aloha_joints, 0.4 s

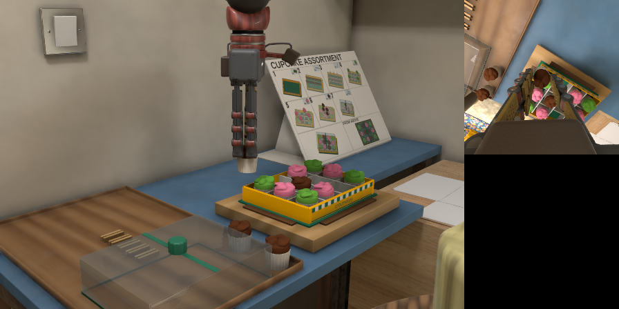R joints 57 42 20 59 0 60 -67, 436 -629 147, 0 1 -100, 16 -99 -1, 33. Torso joints 278. Camera 125 243 393, 35 -89 -28, -93 -36 0
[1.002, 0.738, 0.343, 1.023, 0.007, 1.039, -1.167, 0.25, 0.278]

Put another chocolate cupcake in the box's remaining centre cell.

[1.124, 0.778, 0.323, 0.982, 0.001, 1.060, -1.576, 0.23, 0.278]
